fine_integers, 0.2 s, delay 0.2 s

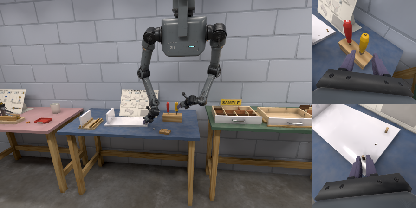R -34 -356 36, -43 -57 -70, -80 60 0, 16. L -139 -28 173, -67 -52 -53, -61 79 1, 50. Base. Camera 1477 96 748, -92 -21 -32, -21 98 -4
-3409,-35559,3649,10760,-21432,4439,1635,-13871,-2759,17301,7041,-20314,3780,5016,0,0,0

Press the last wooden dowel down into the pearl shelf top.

-3489,-36936,6527,11369,-22599,3738,1635,-13892,-2754,17305,7040,-20313,3781,5016,-4,-7,2
